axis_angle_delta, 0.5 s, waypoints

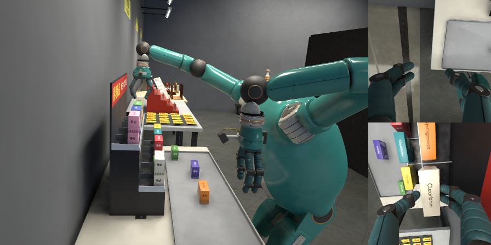R 612 -384 1090, 3 1 -100, 100 -1 3, 38, tips 0 -28 146, 12 27 147, -12 28 147. L 303 437 992, 0 0 -100, 1 -100 0, 62, tips 0 40 145, 12 -39 146, -12 -39 146. Base. Camera 550 1127 1293, -11 -97 -21, -99 10 6

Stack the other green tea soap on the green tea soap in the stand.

right position: -2.8 -1.0 5.3; rotation: -0.57 -0.27 0.77 0.1; gripper: 6.3; thumb: 0.0 -1.3 0.0; index: 0.0 1.2 0.0; middle: 0.0 1.2 0.0
left position: 0.0 0.0 0.0; gripper: 6.2; thumb: 0.0 -0.1 0.1; index: 0.0 0.1 0.0; middle: 0.0 0.1 0.0
base: 0.0 0.0 0.0
